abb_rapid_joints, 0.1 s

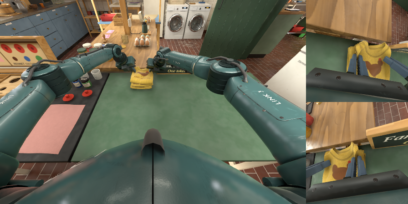R joints 84 0 -99 36 -92 40 34, 725 10 66, 56 32 -77, 17 -95 -26, 6. L joints 81 18 -87 43 90 -51 19, 722 134 66, 46 -30 -83, -13 -95 27, 6. Torso joints 360. Base. Head 0 50. Camera 106 0 464, 64 0 -77, 0 -100 0
T_ROB_R: MoveAbsJ [83.9,0.5,-99.5,36.2,-92.4,39.8,34.1], vmax, fine, tool0;
T_ROB_R: g_MoveTo 6.2;
T_ROB_L: MoveAbsJ [81.4,18.0,-86.9,43.0,89.9,-51.3,19.0], vmax, fine, tool0;
T_ROB_L: g_MoveTo 5.7;
Set_torso [360.1];
Set_base [0.0,0.0,0.0];
Set_head [0.0,50.0];

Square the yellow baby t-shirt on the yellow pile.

T_ROB_R: MoveAbsJ [83.8,-0.7,-98.7,33.7,-91.0,42.2,32.4], vmax, fine, tool0;
T_ROB_R: g_MoveTo 5.8;
T_ROB_L: MoveAbsJ [81.6,16.4,-86.6,40.3,90.8,-53.6,17.8], vmax, fine, tool0;
T_ROB_L: g_MoveTo 0.0;
